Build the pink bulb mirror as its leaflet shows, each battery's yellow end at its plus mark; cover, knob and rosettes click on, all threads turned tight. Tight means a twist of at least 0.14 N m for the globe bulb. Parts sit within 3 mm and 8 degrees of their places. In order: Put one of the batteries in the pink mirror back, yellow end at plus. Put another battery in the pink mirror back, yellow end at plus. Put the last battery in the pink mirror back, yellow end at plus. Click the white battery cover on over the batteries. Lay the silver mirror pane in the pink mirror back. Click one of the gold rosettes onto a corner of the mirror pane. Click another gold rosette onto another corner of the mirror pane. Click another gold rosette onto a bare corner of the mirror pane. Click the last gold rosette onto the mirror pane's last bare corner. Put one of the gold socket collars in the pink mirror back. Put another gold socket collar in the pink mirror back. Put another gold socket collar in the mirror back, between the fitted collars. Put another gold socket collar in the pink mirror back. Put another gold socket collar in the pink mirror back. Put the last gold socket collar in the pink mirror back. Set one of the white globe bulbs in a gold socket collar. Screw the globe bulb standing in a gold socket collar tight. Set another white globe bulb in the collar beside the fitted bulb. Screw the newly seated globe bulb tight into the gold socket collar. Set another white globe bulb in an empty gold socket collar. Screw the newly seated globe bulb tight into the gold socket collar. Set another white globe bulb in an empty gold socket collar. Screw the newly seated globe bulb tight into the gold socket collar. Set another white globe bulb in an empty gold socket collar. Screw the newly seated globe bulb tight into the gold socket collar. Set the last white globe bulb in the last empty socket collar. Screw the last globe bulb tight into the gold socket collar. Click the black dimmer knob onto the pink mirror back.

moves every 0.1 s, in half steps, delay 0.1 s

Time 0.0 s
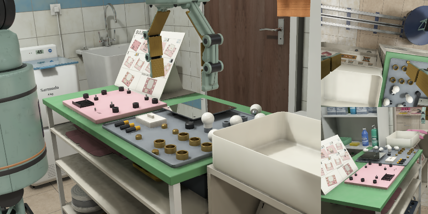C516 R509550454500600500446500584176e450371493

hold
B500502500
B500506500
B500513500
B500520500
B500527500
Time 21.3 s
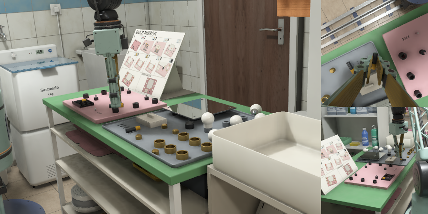C516 R456589578501600499508501600013e379426623

R462500556503570504500
R460500557503570504500
R460500555502570502500
R460498555502570502500
R460500555502568502500
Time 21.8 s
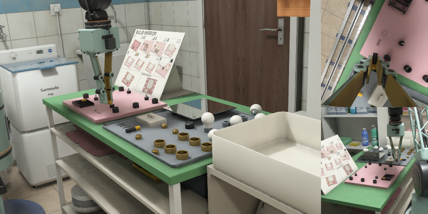C516 R446588593501600499567501574013e373419631

R460500555502570502500
R460498555502570502500
R462500556502570502500
R460500555504570501500
R460500555504570499500
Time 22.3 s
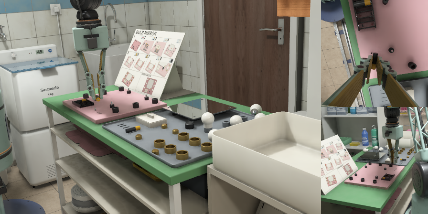C516 R435589609500600499599500512013e365412641

R460498555502570500500
R460500557502570502500
R460500557502570502500
R460500555502570502500
R462500554502568502500
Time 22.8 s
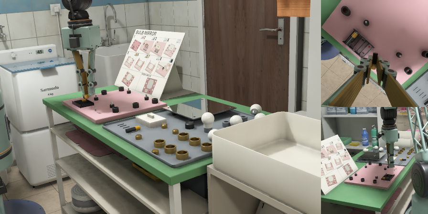C516 R425588622501600499590499456013e360408647

R463502552504566501500
R466508547504560501500
R477524531504538501500
R491536514502516502500
R498532502502504502500
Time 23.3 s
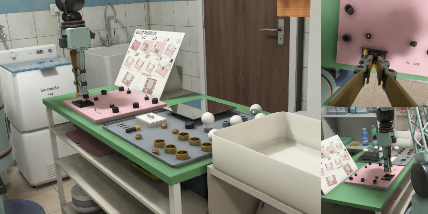C516 R416591635501600499554499416013e357405653

R500516500
hold
hold
hold
R500500502495500507500
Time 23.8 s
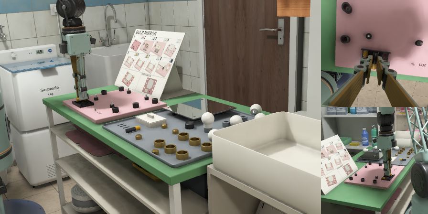C516 R416595635500600500553500415013e361407652

R500502502492500512500
R500506500489500514500
R500508500491500514500
R504508501
R504506501
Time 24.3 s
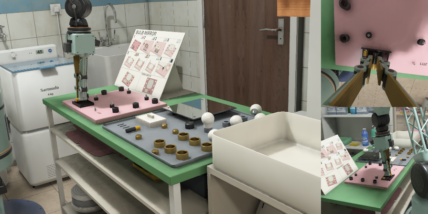C516 R417596635490599494553500415013e367410655

R500506502503500493500
R498508500508500486500
R496510499511500484500
R497510496509500486500
R498506498506500491500
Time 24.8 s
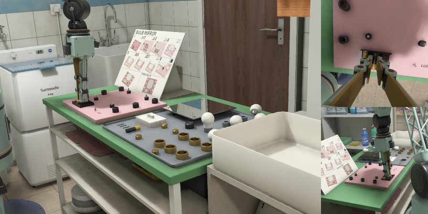C516 R417598635498600498553500415013e365409651

hold
R500500500
hold
R500500500500500502510
R500500500500500502506
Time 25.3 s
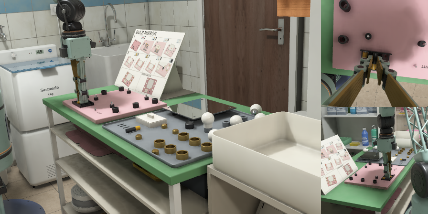C516 R416599635500600500553500415013e364409651

hold
hold
hold
hold
R500482500
R502464498500500500509
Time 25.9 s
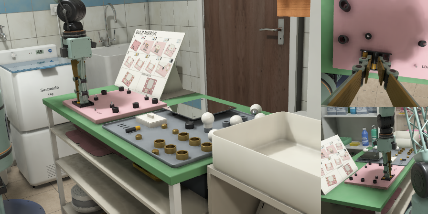C516 R416599635500600500553500415019e365409651

R513452481
R530460457
R548476434
R559492417
R566502408498500500500
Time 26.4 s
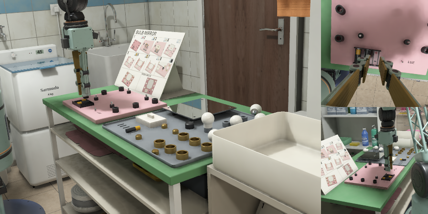C516 R423589625500600501553501415028e361408646

R564502408
R564502410
R564502408
R564500408
R566500408
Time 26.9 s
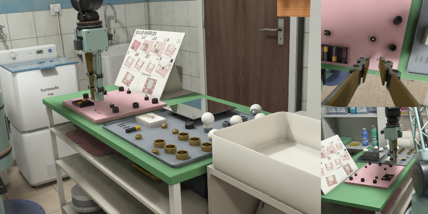C516 R438589604499600501553502415028e369415635

R564502410
R564502408495498497500
R564502408
R566502408
R566504410
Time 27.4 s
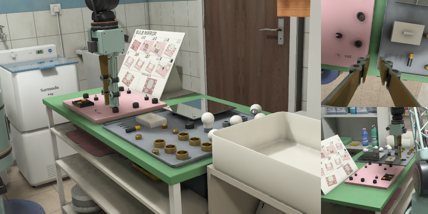C516 R457589578499600501554502416028e381429620

R564504410
R559506415497500496500
R553516427
R532532453
R515542481
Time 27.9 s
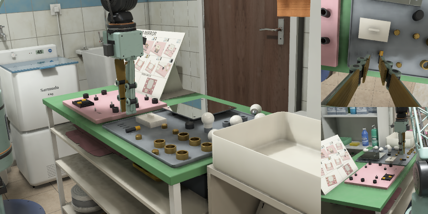C516 R470590558499600502554502416028e389440609

R504532497
R500518502
hold
hold
R500500500
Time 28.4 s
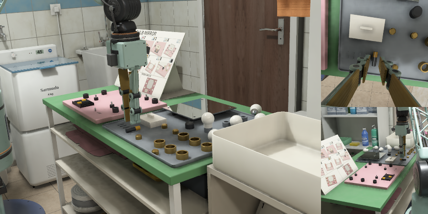C516 R472597555500600500554500416028e391443607

hold
R500502500
R500510500
R500520500
R500528500
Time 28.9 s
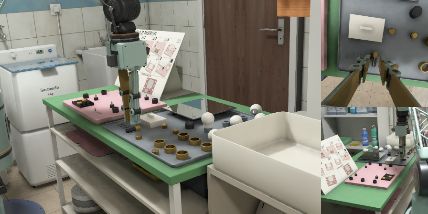C516 R472599555500600500554500416028e392444607

R500530500
R500522500
R500512500
hold
hold
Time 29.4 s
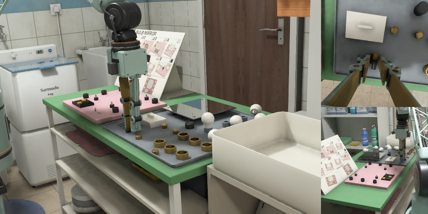C516 R472603555500600500554500416028e393447606

hold
R500500500500500500480
hold
hold
hold
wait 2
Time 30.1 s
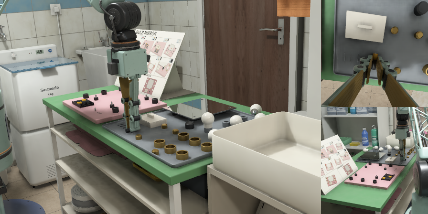C516 R472603555500600500554500416013e393446606

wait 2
R500482500
R500462502
R497438505
R491432514
R469446541
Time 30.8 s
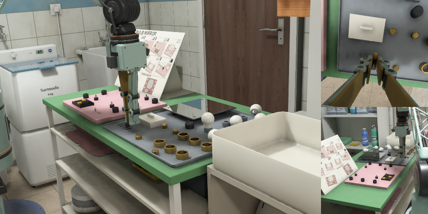C516 R472596556501600500554499416013e391443608

R452468566
R441488583
R437494586
R437498586
R439500585
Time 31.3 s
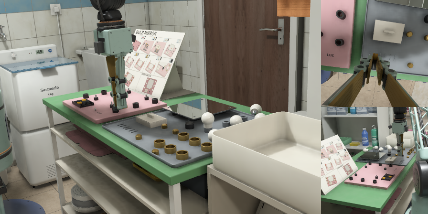C516 R458588575502600498554498416013e378426622

R437500586
R437500586
R437500586
R439500585
R439500585
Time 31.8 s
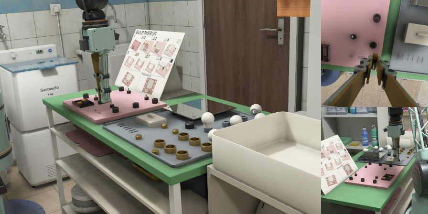C516 R444588595502600498554498416013e371417632

R437500586
R437500586
R437500586
R442504580
R451510571
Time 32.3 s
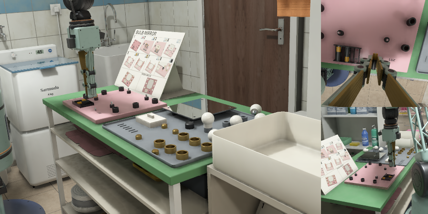C516 R428588618501600498554498416013e361409645

R468524545
R485534519
R499532504
R500516500
R500504500
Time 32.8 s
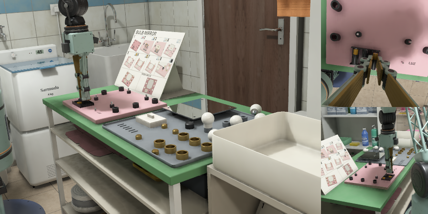C516 R421595628500600500554500416013e363409648

hold
hold
R500502502505500495500
R500504502508498488500
R498506498509498484500
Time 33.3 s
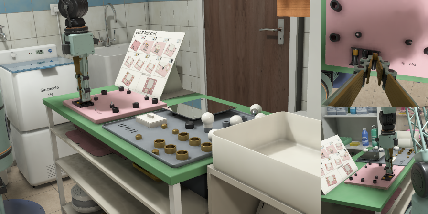C516 R421595629502600502554500416013e362409647

R499506496509500486500
R497506496
R497504496
R498506500497500505500
R500508500492500510500
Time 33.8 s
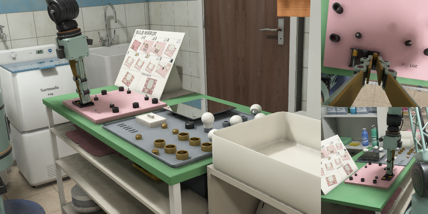C516 R420597628509599507554500416013e361409644

R503510504491500514500
R502510502491500514500
R502506500493500507500
hold
hold
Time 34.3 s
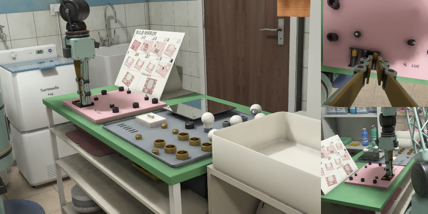C516 R421599628499600500554501416013e367411647

hold
R500500500500500500510
R500500500500500500506
hold
hold
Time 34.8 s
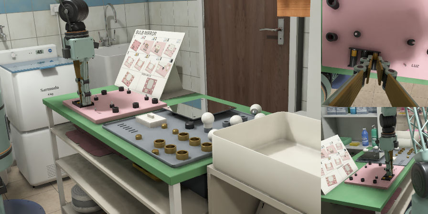C516 R420599628500600500554500416018e366411647

hold
hold
R500482500
R504464497500498500507
R518454486500488500500
R535460473500476502500
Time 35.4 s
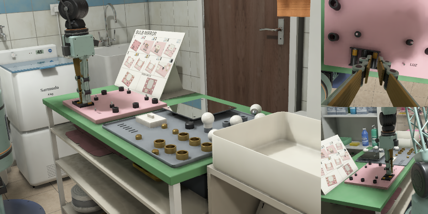C516 R421595628501600500554500416019e363409648

R558476454500462502500
R574492441500450500500
R583502433500444500500
R583502433498444500500
R583502433498444498500
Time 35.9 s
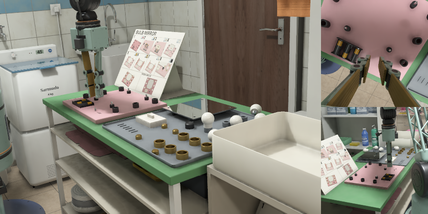C516 R438589614499600501584501445026e370415640

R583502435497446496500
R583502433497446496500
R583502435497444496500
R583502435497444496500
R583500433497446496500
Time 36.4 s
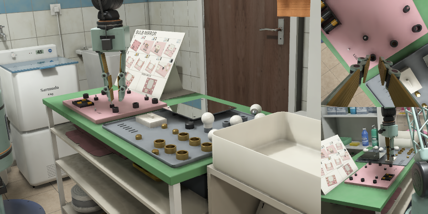C516 R459589597498600501600502493026e383426631

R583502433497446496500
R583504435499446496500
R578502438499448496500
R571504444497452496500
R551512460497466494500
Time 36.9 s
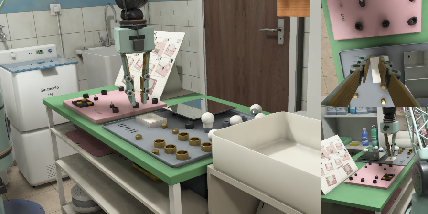C516 R480589580498600502591501541026e395440621

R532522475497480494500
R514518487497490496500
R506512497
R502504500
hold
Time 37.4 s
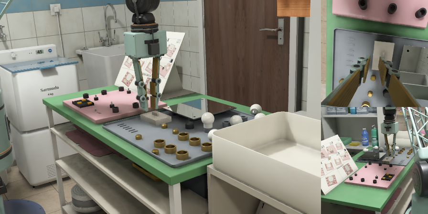C516 R486593575499600501585501553026e398444619

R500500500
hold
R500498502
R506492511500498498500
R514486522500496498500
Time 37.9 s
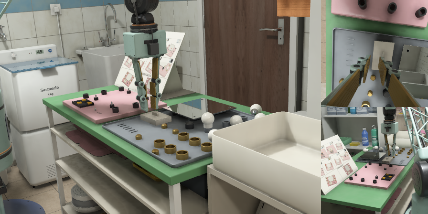C516 R486592575500600500585500553026e398443620

R519494527500496500500
R519508525500496502500
R511512516
R503506506500498500500
hold
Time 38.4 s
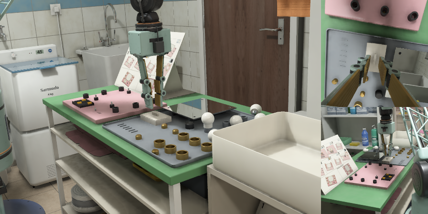C516 R490592581499600500583501556026e400444622

R500502500
hold
hold
R500510498
R500520498
R500530500
